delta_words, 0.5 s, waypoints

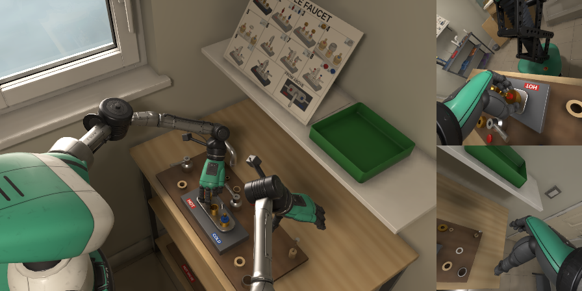R 200 910 597, 0 100 0, 95 0 31, 96, tips 15 -12 123, 21 106 124, 4 106 125, -13 107 122, -28 104 102. L -18 1151 863, 0 100 0, 21 0 98, 28, tips 20 -25 124, 24 -70 125, 4 -66 125, -10 -43 56, -22 -42 51. Base. Camera 1237, 1 73 69, 100 -2 0

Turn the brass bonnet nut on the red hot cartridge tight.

R right 0 L right 0 ccw 1 close 15t495476491i499512497m501510496r500501500l501500500
